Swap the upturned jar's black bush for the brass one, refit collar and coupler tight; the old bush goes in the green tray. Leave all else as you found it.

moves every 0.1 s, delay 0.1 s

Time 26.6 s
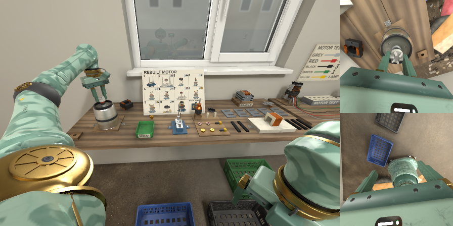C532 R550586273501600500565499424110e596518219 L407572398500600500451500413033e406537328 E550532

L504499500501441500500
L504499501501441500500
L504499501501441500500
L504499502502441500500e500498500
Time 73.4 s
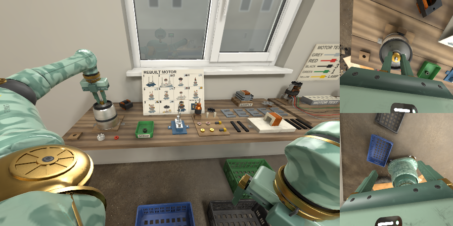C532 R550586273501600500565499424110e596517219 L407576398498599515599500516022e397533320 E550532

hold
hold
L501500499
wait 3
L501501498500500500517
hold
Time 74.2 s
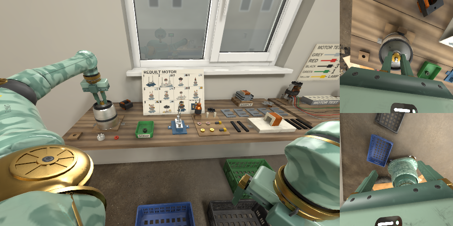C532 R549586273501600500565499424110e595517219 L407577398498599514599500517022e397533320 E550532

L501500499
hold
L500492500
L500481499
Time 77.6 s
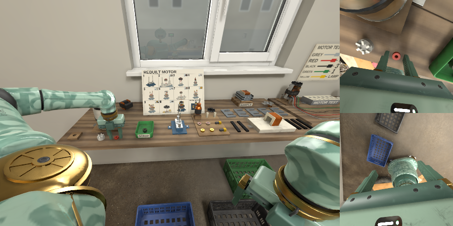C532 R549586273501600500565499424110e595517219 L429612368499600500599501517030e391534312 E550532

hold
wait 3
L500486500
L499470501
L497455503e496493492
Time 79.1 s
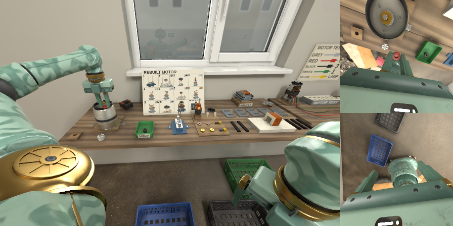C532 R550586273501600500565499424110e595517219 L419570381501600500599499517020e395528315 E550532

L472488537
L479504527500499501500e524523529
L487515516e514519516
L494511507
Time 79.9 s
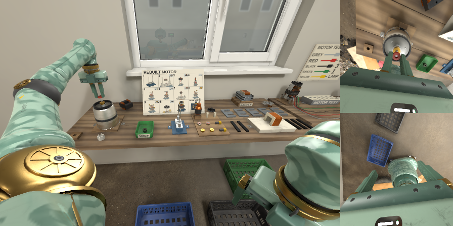C532 R549586273501600500565500424110e595517219 L407567397500600500599500517020e406536329 E550532

L501508499
L500508499
L500506499
L500504500
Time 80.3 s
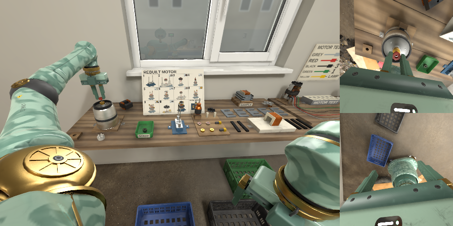C532 R549586273501600500565499424110e595517219 L407570397500600500599500517020e405535328 E550532

hold
hold
hold
L500504500
L499508500
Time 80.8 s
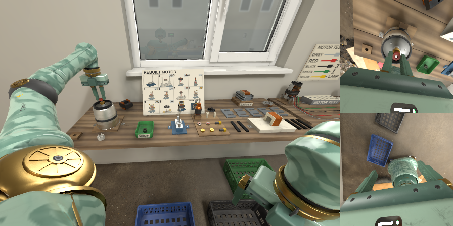C532 R549586273501600500565499424110e595517219 L407571397500600500599500517020e405535328 E550532

L499508500
L499506500
L500504500
hold
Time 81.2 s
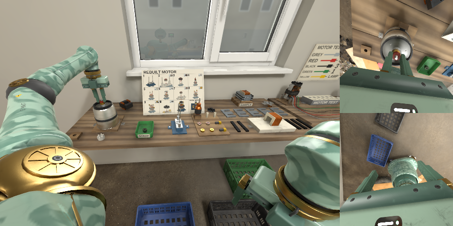C532 R549586273501600500565500424110e595517219 L407574397500600500598500517020e404535327 E550532

hold
L500501500499500500517
hold
hold
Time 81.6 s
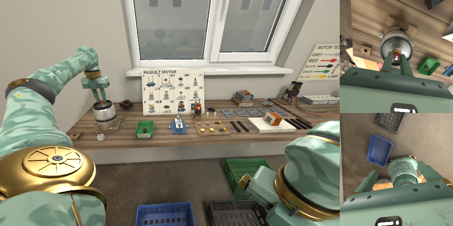C532 R549586273501600500565500424110e595517219 L407574397500600500598500517035e404535327 E550532

hold
L499498499
L500491499
L500483498
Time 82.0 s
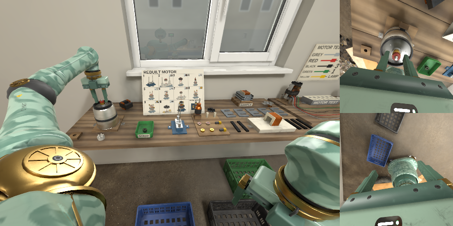C532 R549586273501600500565499424110e595517219 L407574397500600500598500517037e404535327 E550532

L501482491501500500500
L501488481501500500505
L502497466
L503507456500501500504e468484457
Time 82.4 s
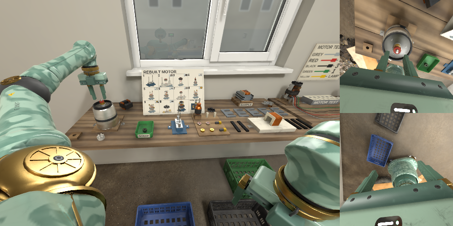C532 R549586273501600500565499424110e595517219 L408568394500600501598500517042e401532324 E550532

L503520453
L503531456499500499503
L502541464
L502546472499500499504e486511478
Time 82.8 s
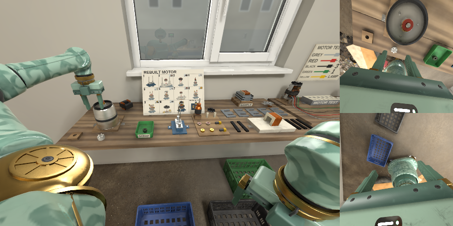C532 R550586273501600500565499424110e595517219 L409576376499600501599501517049e390527307 E550532

L502549480e490516486
L501548487e494516493
L500540493
L500530497
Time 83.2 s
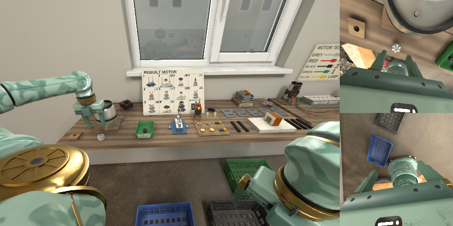C532 R550586273501600500565500424110e596517219 L410596368500600500599500517053e385533300 E550532

L500516498
hold
hold
hold
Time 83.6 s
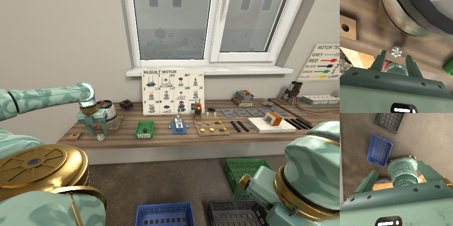C532 R549586273501600500565499424110e595517219 L410604367500600500599500517053e385535301 E550532

L500507500500500500497
L500516500500500500494
L500520500
L500518500e500508502
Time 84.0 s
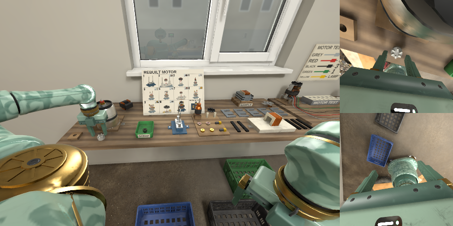C532 R549586273501600500565499424110e595517219 L410607367500600500599500517047e385535301 E550532

L500511500
hold
hold
L500499499500500500460
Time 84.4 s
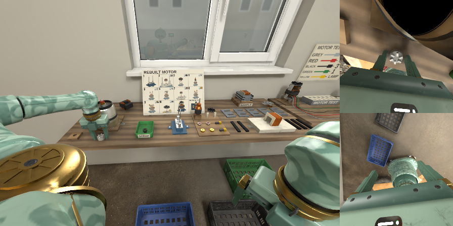C532 R550586273501600500565499424110e595517219 L410613367500600500599500517047e386538302 E550532

L500499499500500500460
L500499500500500500467
hold
hold
hold
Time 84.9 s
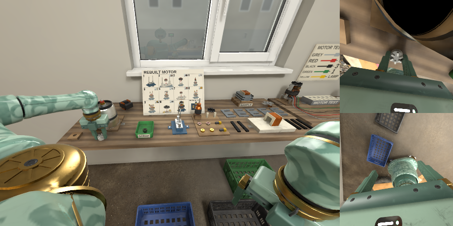C532 R550586273501600500565499424110e595517219 L410612367500600500599500517033e386537302 E550532

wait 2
L500487499500498500500
L500473500500495500500
L499459500500490500500
L499451501500486500500e500484495
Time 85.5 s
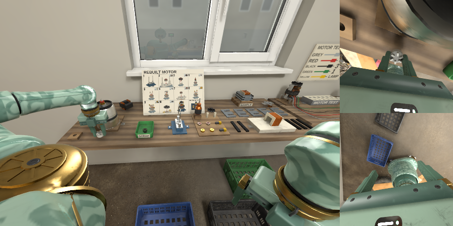C532 R550586273501600500565499424110e595517219 L410605367500600500598500522033e386535302 E550532

L500446503500483500500e502482497
L500446505500482500500e505479501
L500447508500482500500e508476505
L499447511500482500500e511476508
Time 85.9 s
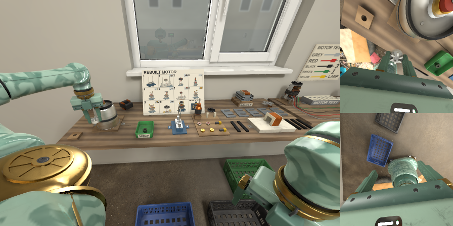C532 R550586273501600500565499424110e595517219 L410584369500600500590500544033e386528300 E550532

L499448517500482500500e515477514
L499453523500483500500e519478520
L498464531500484500500e522486528
L497477537501484500500e524496534
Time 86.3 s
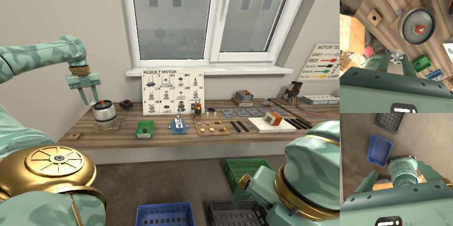C532 R549586273501600500565499424110e595517219 L410563376500600499576500565033e392518306 E550532

L497497542501484500500
L497513543501484501500
L497522534500487501500
L497522521501490501500
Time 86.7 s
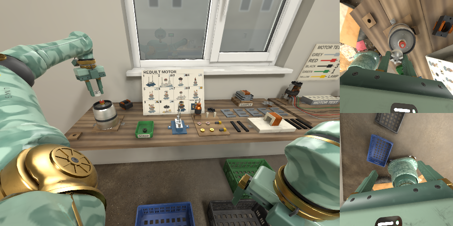C532 R549586273501600500565499424110e595517219 L409562393500600499560500580033e403519321 E550532

L498514510501494500500
hold
hold
hold
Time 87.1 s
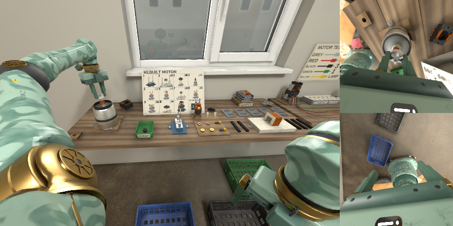C532 R549586273501600500565499424110e595517219 L408567397500600500555500584033e406524326 E550532

L499504500
L499508500
L499509500
L500506499
L500504499
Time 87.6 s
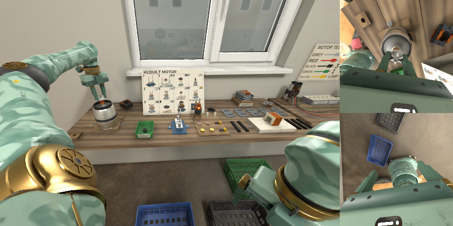C532 R549586273501600500565499424110e595517219 L408570397500600500554500584033e406525326 E550532

hold
hold
L500500500500521500500
L500500500500543500500
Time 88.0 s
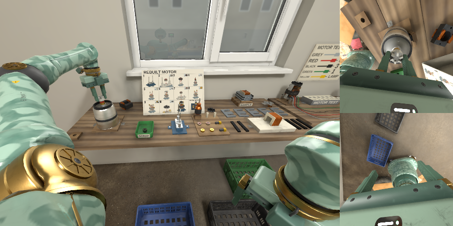C532 R549586273501600500565500424110e595517219 L408571397500600500555500584033e405525326 E550532

L500500500500553499500
L500500501499554499500
L500500501499554499500e501516505
L501500501500555499500
